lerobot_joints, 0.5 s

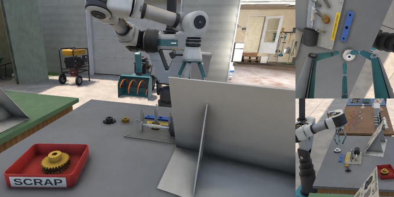R joints 119 1 -90 127 107 -78 -51, 309 166 115, 0 0 -100, -100 8 0, 43, tips 0 -28 199, 25 14 199, -24 14 199. Torso joints 245. Base. Camera 1068 274 340, -89 -34 -31, -37 93 3
{"j1.pos": 118.9, "j2.pos": 0.9, "j3.pos": -89.8, "j4.pos": 126.8, "j5.pos": 107.3, "j6.pos": -78.3, "j7.pos": -51.3, "grip.pos": 25, "thumb_x.pos": 0.0, "thumb_y.pos": -27.9, "thumb_z.pos": 199.1, "index_x.pos": 24.7, "index_y.pos": 14.0, "index_z.pos": 199.2, "middle_x.pos": -24.4, "middle_y.pos": 14.0, "middle_z.pos": 199.1, "t1.pos": 245.4, "forward.pos": 0.0, "left.pos": 0.0, "turn_left.pos": 0.0}

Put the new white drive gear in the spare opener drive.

{"j1.pos": 117.6, "j2.pos": -5.2, "j3.pos": -93.7, "j4.pos": 128.5, "j5.pos": 102.2, "j6.pos": -74.1, "j7.pos": -43.5, "grip.pos": 25, "thumb_x.pos": 0.0, "thumb_y.pos": -27.9, "thumb_z.pos": 199.1, "index_x.pos": 25.0, "index_y.pos": 13.7, "index_z.pos": 199.2, "middle_x.pos": -24.4, "middle_y.pos": 14.2, "middle_z.pos": 199.0, "t1.pos": 243.2, "forward.pos": 0.0, "left.pos": 0.0, "turn_left.pos": 0.0}
